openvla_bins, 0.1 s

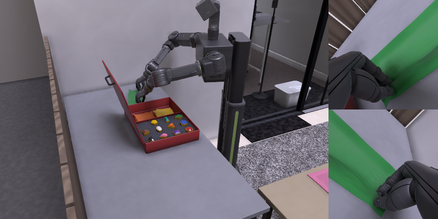R -178 -145 2100, -1 86 51, -100 4 -8, 0, tips 12 29 106, 17 40 105, 4 42 106, -11 39 103, -24 40 92. L -161 -42 1924, 0 86 50, 100 -4 7, 0, tips 13 -30 105, 20 -41 105, 3 -43 106, -11 -39 103, -23 -40 92. Base. Camera 951, -2 -86 -51

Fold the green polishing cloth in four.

125 125 126 128 128 128 0 128 128 128 128 128 128 128 128 128 128 128 128 128 128 128 125 125 126 128 127 128 0 128 127 127 128 128 128 128 128 128 128 128 128 128 128 128 128 128 128
